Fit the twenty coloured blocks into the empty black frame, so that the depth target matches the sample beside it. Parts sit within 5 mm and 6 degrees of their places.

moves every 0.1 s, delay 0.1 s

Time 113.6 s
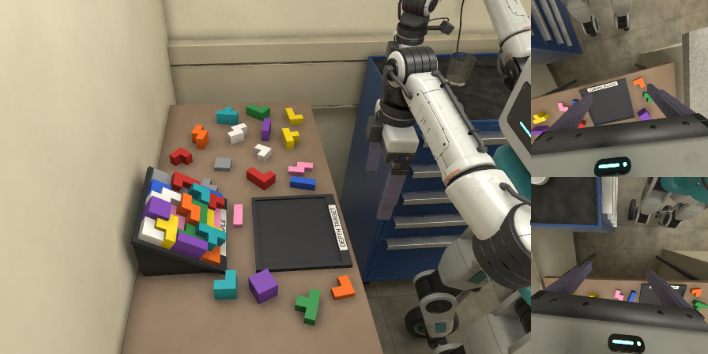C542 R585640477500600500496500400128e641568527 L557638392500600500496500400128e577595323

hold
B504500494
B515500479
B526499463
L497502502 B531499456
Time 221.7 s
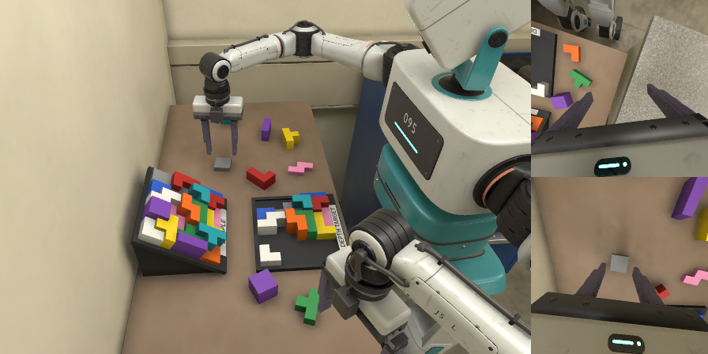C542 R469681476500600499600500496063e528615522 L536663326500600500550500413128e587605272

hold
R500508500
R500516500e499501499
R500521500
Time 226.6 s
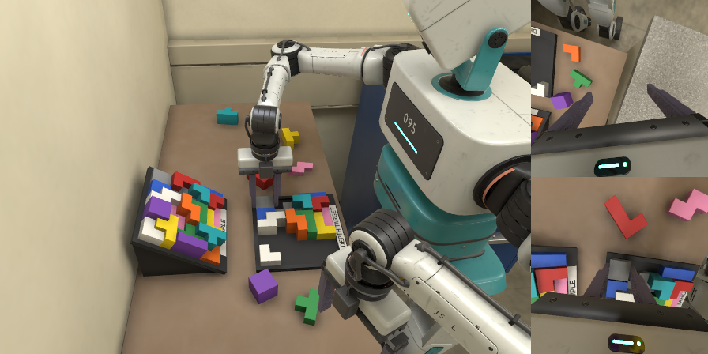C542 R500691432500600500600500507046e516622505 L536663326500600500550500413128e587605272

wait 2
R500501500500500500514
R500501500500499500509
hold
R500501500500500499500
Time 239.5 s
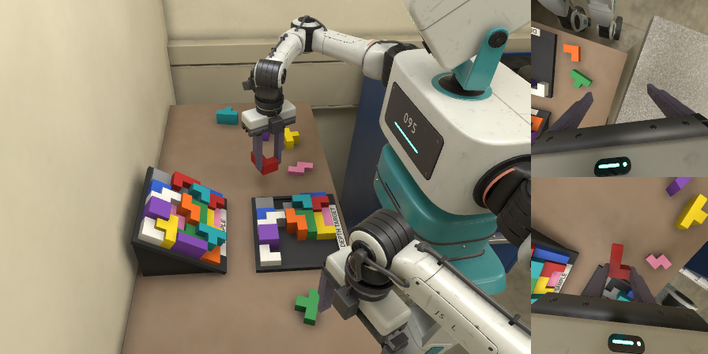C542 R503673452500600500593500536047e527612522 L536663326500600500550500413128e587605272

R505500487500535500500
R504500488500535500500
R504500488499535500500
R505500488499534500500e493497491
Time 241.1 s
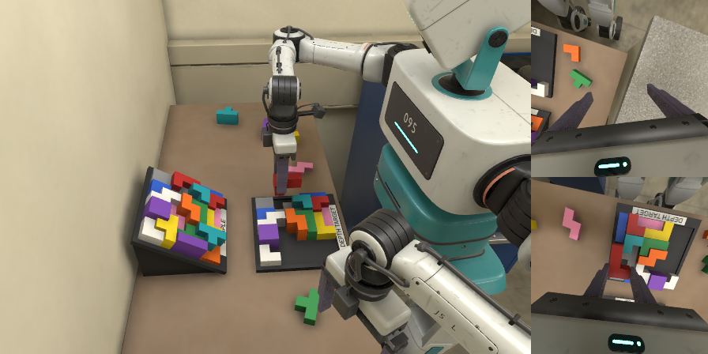C542 R510672433500600500508500400047e516613507 L536663326500600500550500413128e587605272

R500502500
hold
hold
R500507500
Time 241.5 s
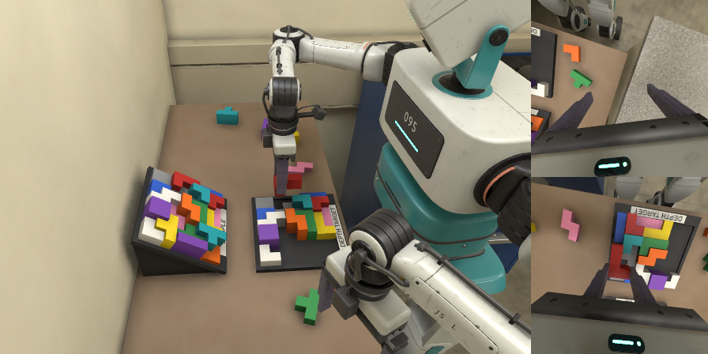C542 R510673433500600500508500400047e516613507 L536663326500600500550500413128e587605272

R500514500
R500514500
R500510501
R500510500
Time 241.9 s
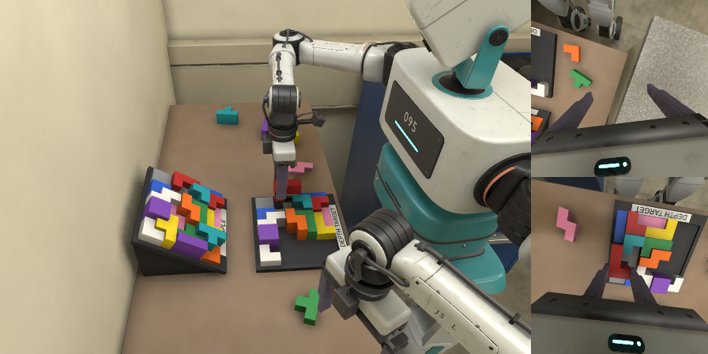C542 R510679433500600500508500400047e516616508 L536663326500600500550500413128e587605272

R500512500
R500514500
R500513500
R501513500
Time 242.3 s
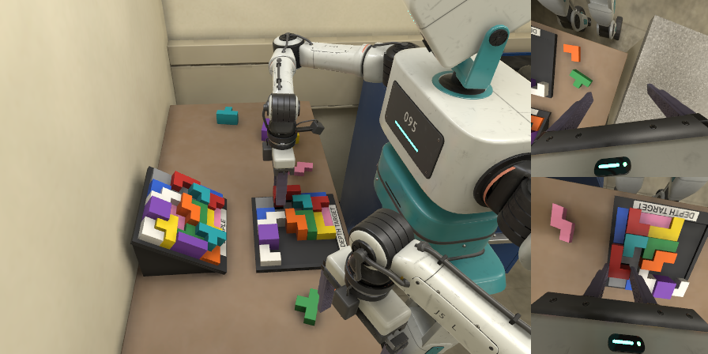C542 R510685433500600500508500400047e517619508 L536663326500600500550500413128e587605272

R500513500
R500509500
R500505500
hold
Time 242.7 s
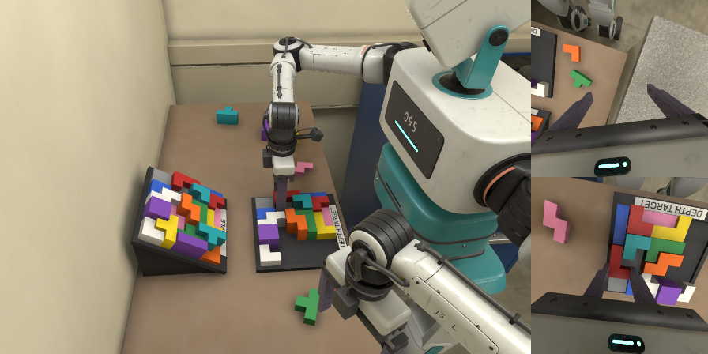C542 R510689433500600500508500400047e517621508 L536663326500600500550500413128e587605272

hold
R500501500500500500514
R500501500500500500509
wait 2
R500500500
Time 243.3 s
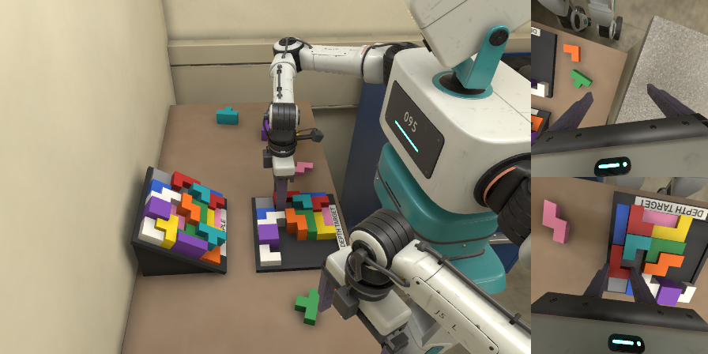C542 R510689433500600500508500400056e517621508 L536663326500600500550500413128e587605272

hold
R500498500
R500489502500501500500
R501480505
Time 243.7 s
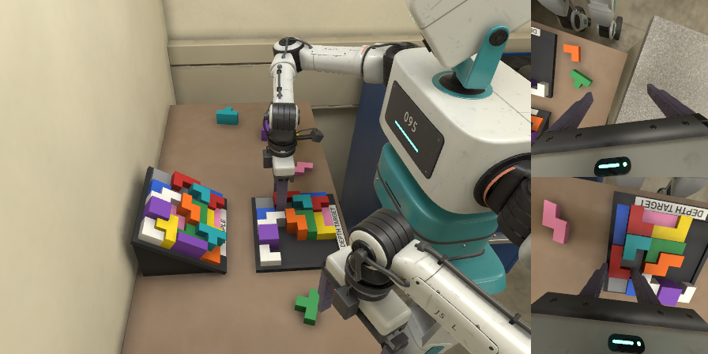C542 R510687433500600500507500400056e517620508 L536663326500600500550500413128e587605272

R504480515500502500500
R507485526500504500493
R510491535500506500500
R511497540500507499485
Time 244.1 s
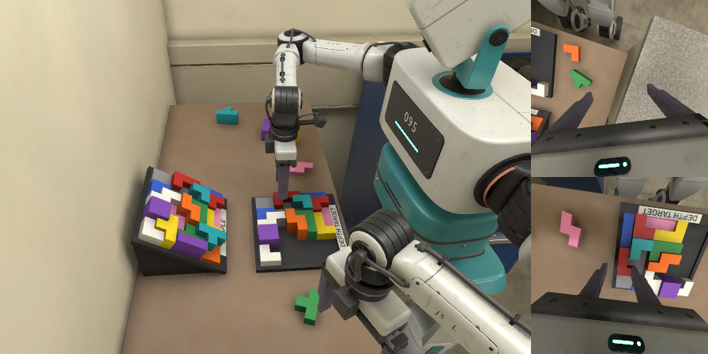C542 R512680441499600500503500400056e524616518 L536663326500600500550500413128e587605272

R512500542500507499500
R512501542501507500483
R511501538501506500500
R509501533500505499500
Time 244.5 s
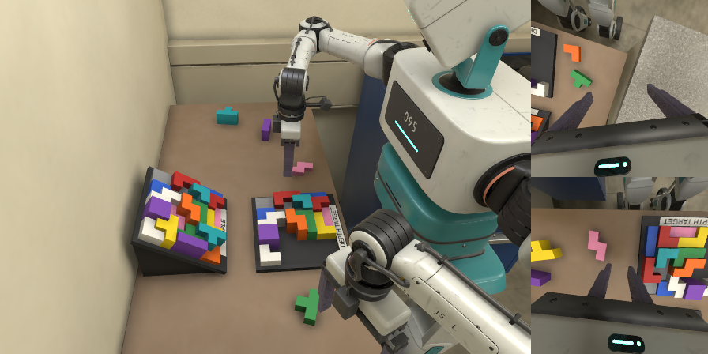C542 R517680460499600500492500400039e542613533 L536663326500600500550500413128e587605272

R506502523500504499500
R503503513501503500500
R501502506
hold
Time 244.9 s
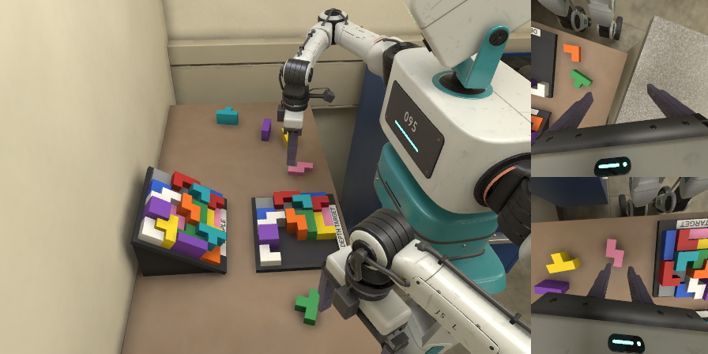C542 R520681469500600500486500401039e550612538 L536663326500600500550500413128e587605272

hold
hold
R500509500
R501519500
R501524500
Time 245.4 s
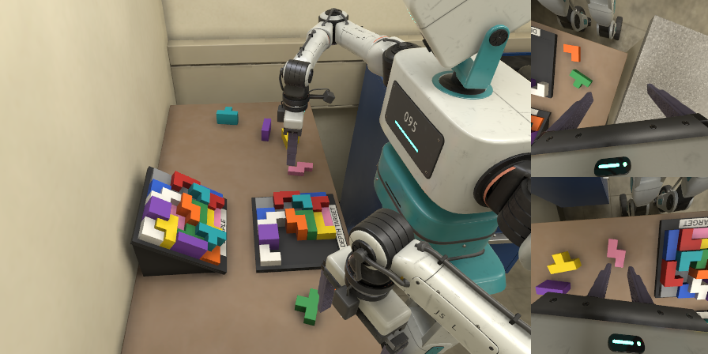C542 R520684469500600500486500401039e550613538 L536663326500600500550500413128e587605272

R500524501
R500519500
R500512500
R500506500
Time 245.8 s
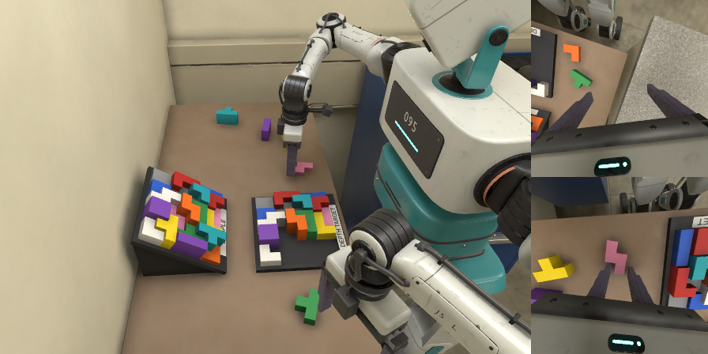C542 R520693469500600500486500401039e549615537 L536663326500600500550500413128e587605272

R500502500
hold
R500500500500500500476
hold
hold
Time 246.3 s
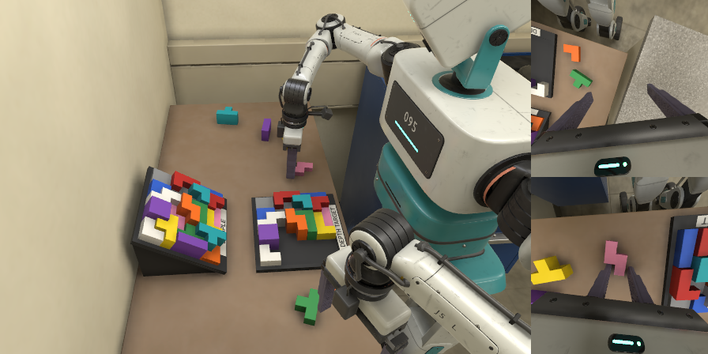C542 R520694469500600500486500401039e549615537 L536663326500600500550500413128e587605272

hold
hold
hold
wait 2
R500488499500499500490
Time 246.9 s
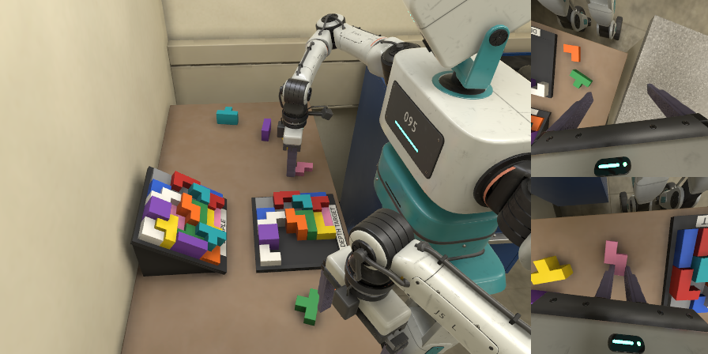C542 R520694469500600500486500401022e549615537 L536663326500600500550500413128e587605272

R500476497500498500500
R499467488500491500500e487492494
R499464477500483500500
R499474465500475500500
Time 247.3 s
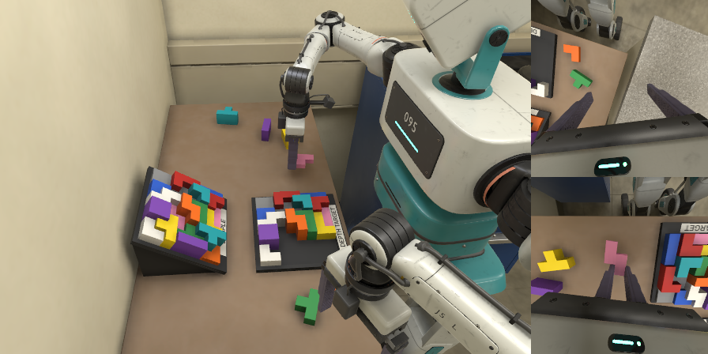C542 R520680464499600500501500400022e544613535 L536663326500600500550500413128e587605272

R499487457500468499500
R498495453500466499500
R498498452500466500500
R498500452499465500500e462501456
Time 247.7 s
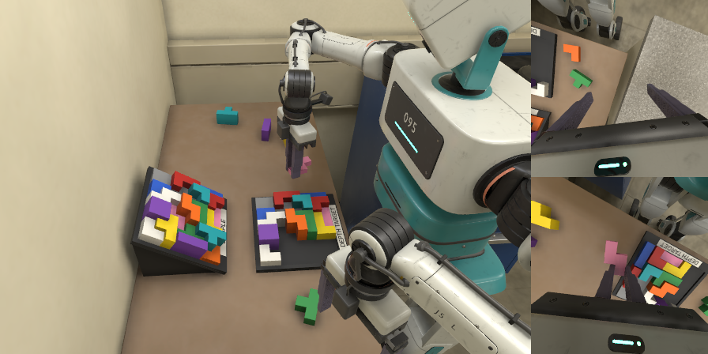C542 R519677443500600501549500413022e523615518 L536663326500600500550500413128e587605272

R498500453499465500500
R498500453499466500500
R498500453499466501500
R498500453499465501500
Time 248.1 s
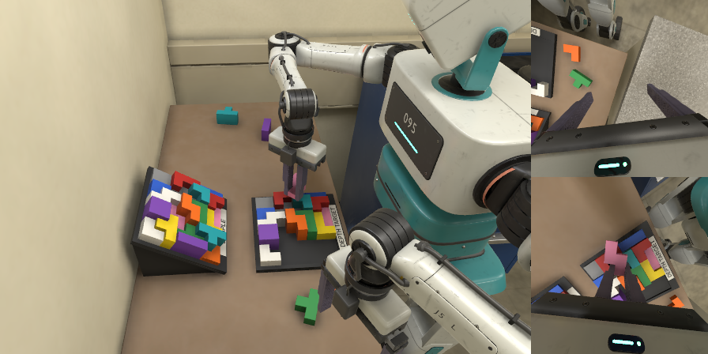C542 R518677422500600501587500451022e510615496 L536663326500600500550500413128e587605272

R498500453499466500500
R499500458499469500500
R499500464499474501500
R499500475499482501500
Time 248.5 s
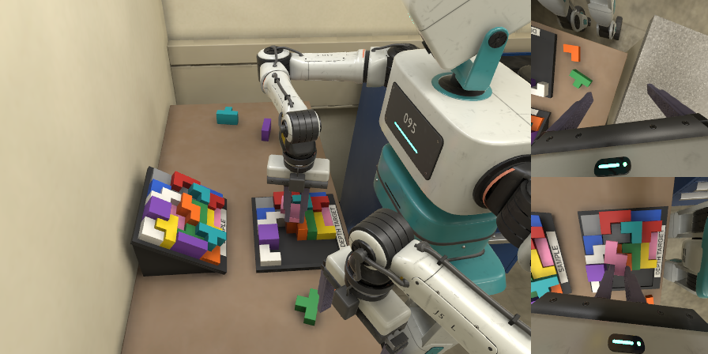C542 R518677402500600500600500500022e505615477 L536663326500600500550500413128e587605272

R499500485499489500500
R499501494499495500500
R500502499
R500502500500500500500
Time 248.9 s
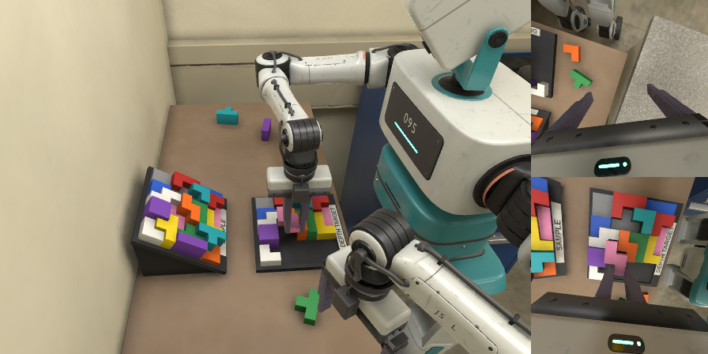C542 R518677400500600500600500507022e505616474 L536663326500600500550500413128e587605272

hold
R500500500
hold
R500501500
R500506500
R500511500
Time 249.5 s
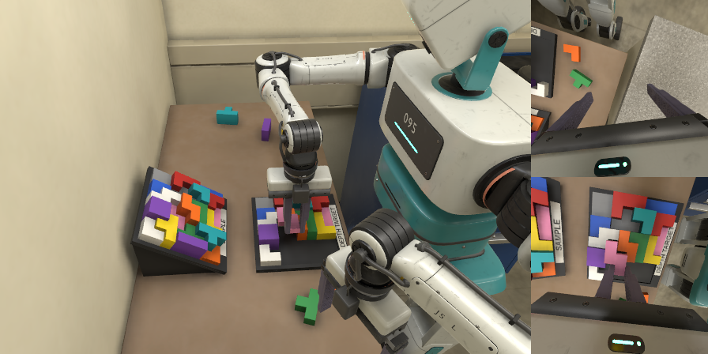C542 R518678399500600500600500507022e505616473 L536663326500600500550500413128e587605272

R500511500
R500510500
R500511501
R500513500e501504500
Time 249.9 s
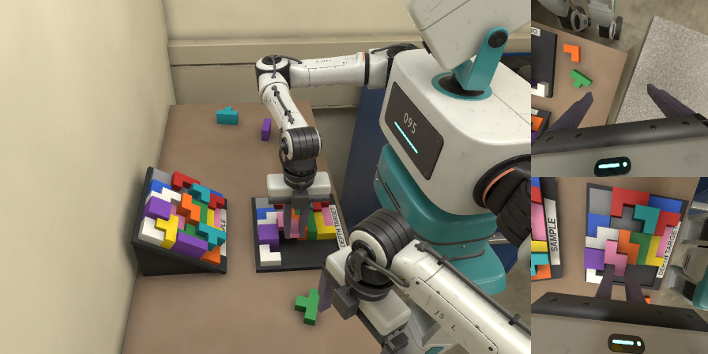C542 R518683399500600500600500507022e505619474 L536663326500600500550500413128e587605272

R500513500e501504499
R500513500e501506500
R500513500e501507500
R500512500e501506500
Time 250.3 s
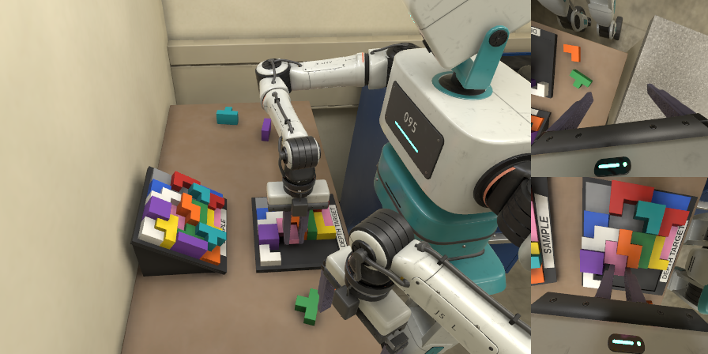C542 R518689400500600500600500507022e506621474 L536663326500600500550500413128e587605272

R500509500e501505500
R500505500e500501501
R500503500
hold
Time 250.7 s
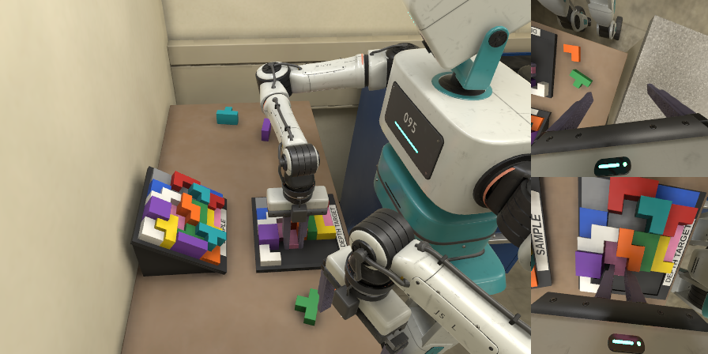C542 R518693400500600500600500507022e506622474 L536663326500600500550500413128e587605272

hold
R500500500500500500515
R500500500500500500509
hold
hold
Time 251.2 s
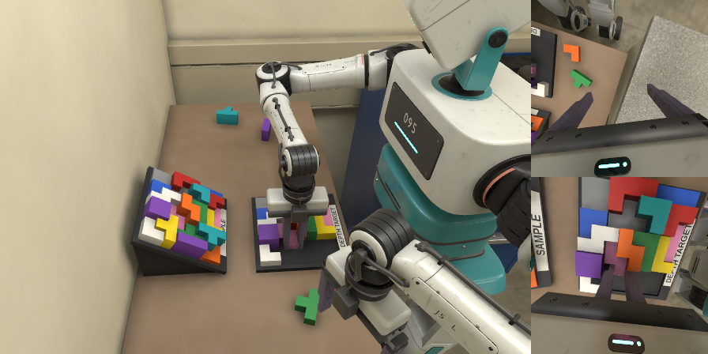C542 R518693400500600500600500507037e506622474 L536663326500600500550500413128e587605272

hold
hold
R501499500
R501489500
R500478500
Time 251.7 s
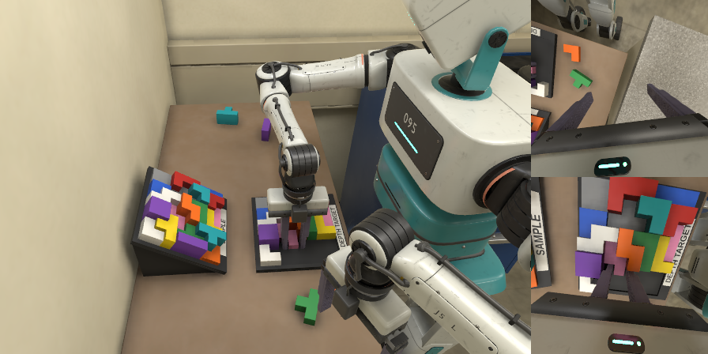C542 R518691400500600500600500507031e506621474 L536663326500600500550500413128e587605272

R499472502
R500473506500502500500
R500483517500507500500
R500494529500512499512
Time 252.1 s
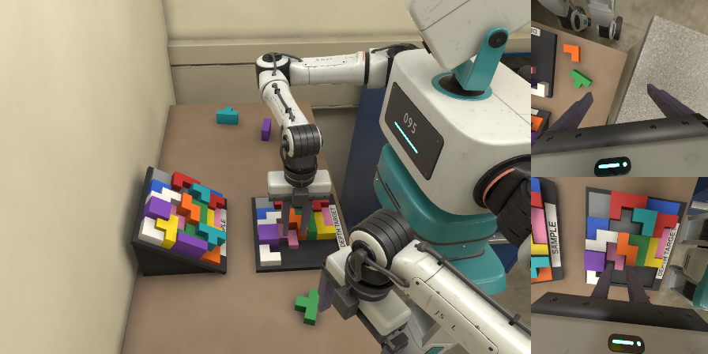C542 R518680403499600500600501502031e505616477 L536663326500600500550500413128e587605272

R500499540500515499500
R500501546500518500528
R501501548501519500500
R501500548501519499518
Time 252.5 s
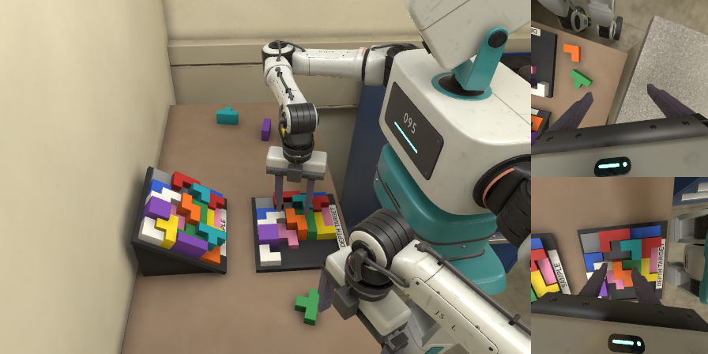C542 R518680425500600499596500472070e511617498 L536663326500600500550500413128e587605272

R500500549501519499500e526494549
R500500549501519500512
R501500548501519500500
R501500548500519500500
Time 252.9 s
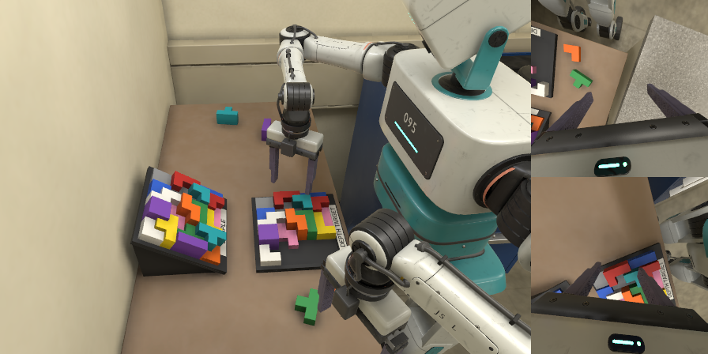C542 R518680444500600500586500448087e525615520 L536663326500600500550500413128e587605272

R500500548500518500500
R500500549501518499500
R500500549501519499500
R500500548501519500500
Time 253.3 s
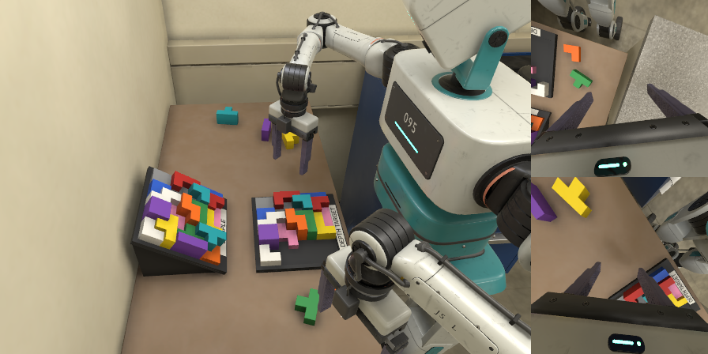C542 R518680466500600499567499426087e547612536 L536663326500600500550500413128e587605272

R501500548501519500500
R500500548501519500500
R500500548501519500500
R500500548501518500500
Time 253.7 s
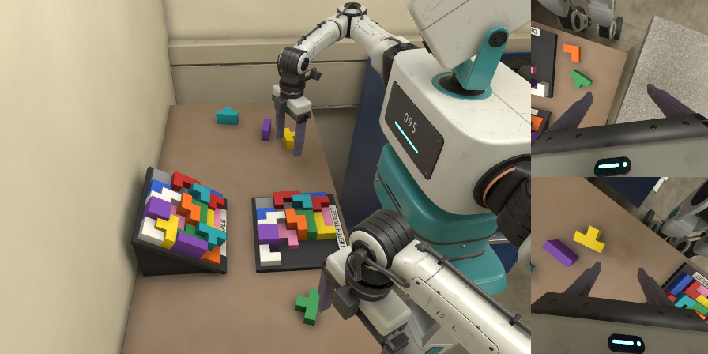C542 R518680488500600500542500409087e568608544 L536663326500600500550500413128e587605272

R500501543500517500500
R501501537500514500500e527497502
R500502526501510500500
R500503516501506500500
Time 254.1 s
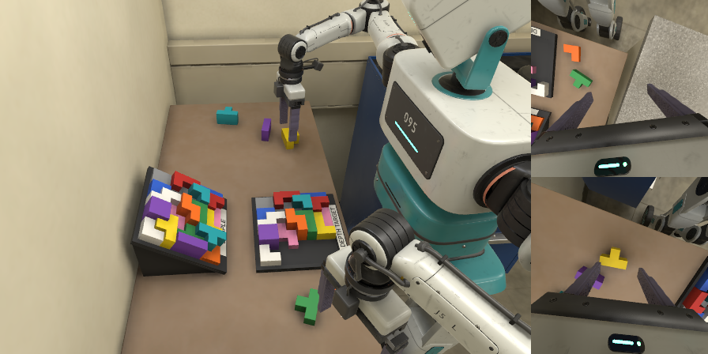C542 R518680504500600499522499402087e581606545 L536663326500600500550500413128e587605272

R500503507
hold
R500500500
hold
R500501500
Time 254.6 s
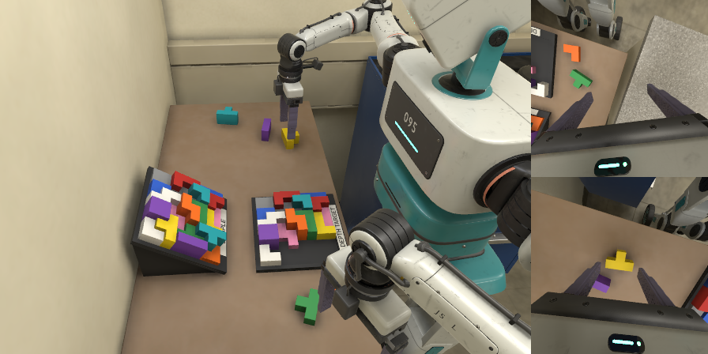C542 R518681506500600500520500402087e582606545 L536663326500600500550500413128e587605272

R500506500500501500500
R500512500
R500516500
R500517500
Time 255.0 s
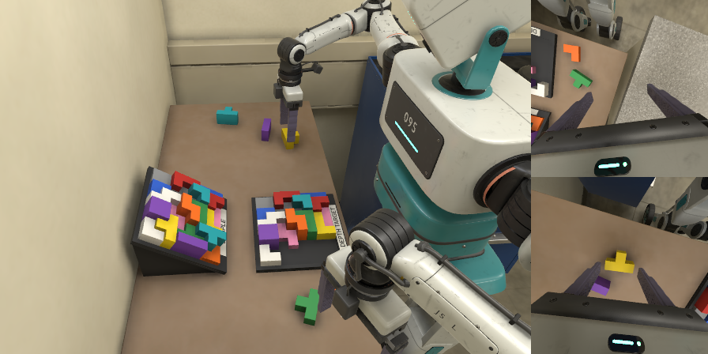C542 R518687506500600500519500402087e581605545 L536663326500600500550500413128e587605272

R500513500
R500509500
hold
hold
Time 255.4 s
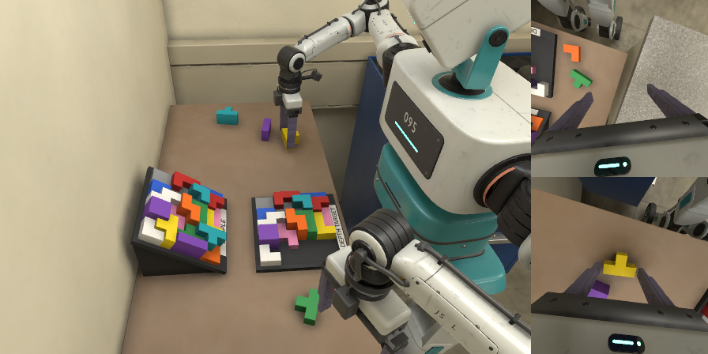C542 R518690506500600500519500402087e580605545 L536663326500600500550500413128e587605272

hold
R500500500500500500476
hold
hold
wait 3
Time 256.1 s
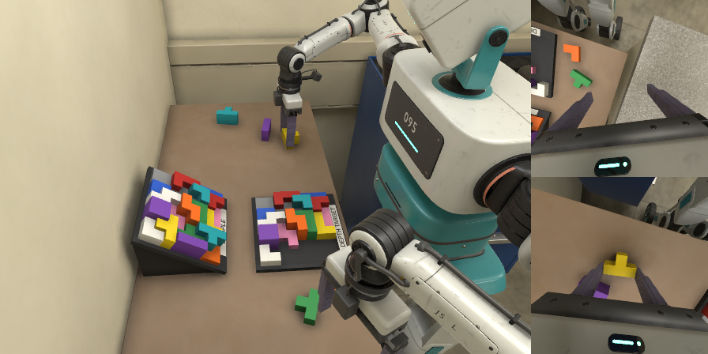C542 R518690506500600500519500402070e580605545 L536663326500600500550500413128e587605272

hold
hold
R500500500500500500490
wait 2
R500488500500499500500
R500476497500498500500
R499467489500492500500
R499463480500484500500
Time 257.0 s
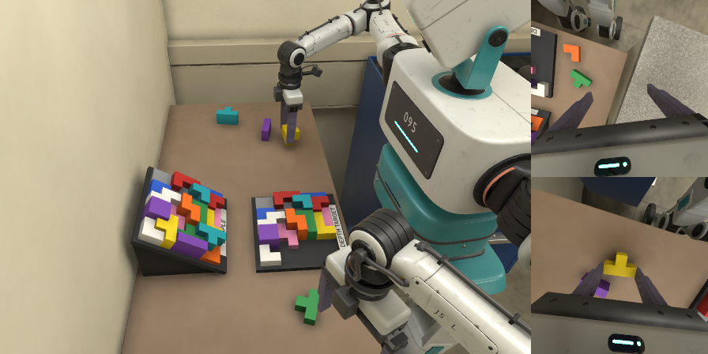C542 R518683505500600500522500402070e580605545 L536663326500600500550500413128e587605272

R498472468500475500500
R498485460500469499500
R498494457500467499500
R498498456500467500500
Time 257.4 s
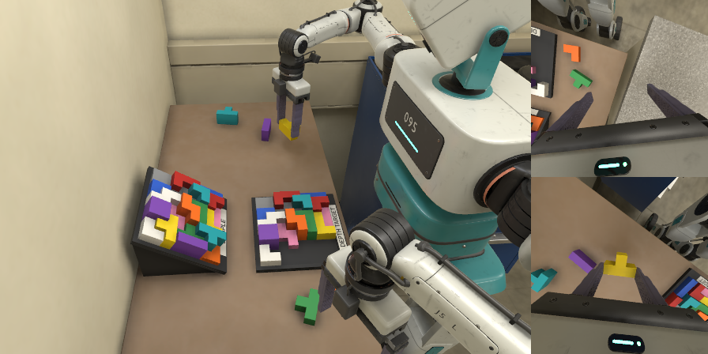C542 R517672487500600500564500423070e567607543 L536663326500600500550500413128e587605272

R498500457500467500500
R498500457499467500500
R497501456499467500500e455504481
R498501456499466500500e455501477
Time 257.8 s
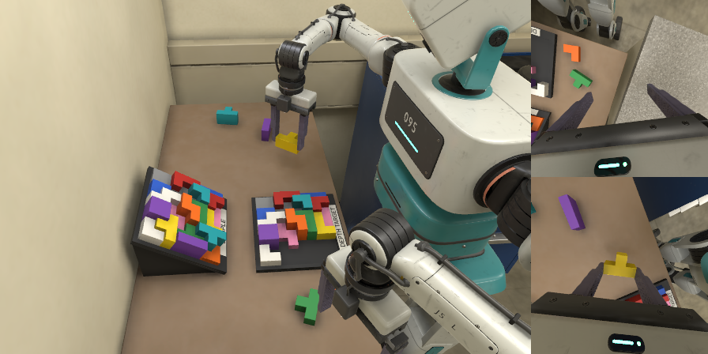C542 R516672470500600500591500459070e546610536 L536663326500600500550500413128e587605272

R498500457499466500500e457502473
R498499457500467500500e457505468
R497499457500467500500
R498500457499467500500
